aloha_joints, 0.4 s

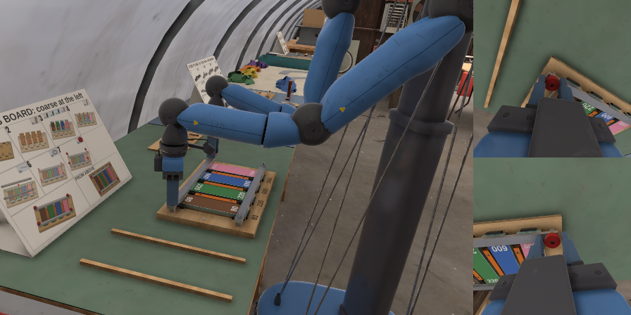R joints 15 0 110 0 -110 10, 416 -307 61, 0 0 -100, -43 -90 0, 38. L joints -24 35 59 0 -94 15, 591 -12 61, 0 0 -100, -16 -99 0, 28. Torso joints 709. Base. Camera 713 822 530, -30 -87 -38, -95 29 9
[-0.418, 0.619, 1.021, 0.000, -1.643, 0.258, 0.30, 0.268, 0.000, 1.923, 0.004, -1.924, 0.179, 0.40, 0.709, 0.000, 0.000, 0.000]

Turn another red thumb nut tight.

[-0.419, 0.620, 1.019, -0.002, -1.641, -0.608, 0.22, 0.267, 0.003, 1.920, 0.003, -1.927, -0.711, 0.40, 0.709, 0.000, 0.000, 0.000]
